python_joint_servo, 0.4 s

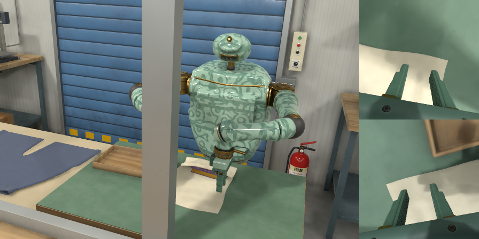R joints 104 20 -97 72 -117 105 108, 586 -115 74, -2 0 -100, -100 0 2, 37. L joints 96 18 -82 69 -134 116 102, 593 107 77, -1 0 -100, 100 -1 -1, 37. Torso joints 271. Base. Camera 1675 327 745, -88 -32 -36, -35 94 4
right.servo_j([1.810, 0.346, -1.691, 1.250, -2.049, 1.824, 1.894])
right.gripper.move(0.037)
left.servo_j([1.671, 0.312, -1.440, 1.203, -2.347, 2.024, 1.772])
left.gripper.move(0.037)
torso.move(0.271)
base.move(0.000, 0.000, 0.000)

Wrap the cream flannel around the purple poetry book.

right.servo_j([1.818, 0.220, -1.713, 0.938, -2.022, 1.835, 1.703])
left.servo_j([1.710, 0.203, -1.460, 0.926, -2.325, 1.994, 1.624])
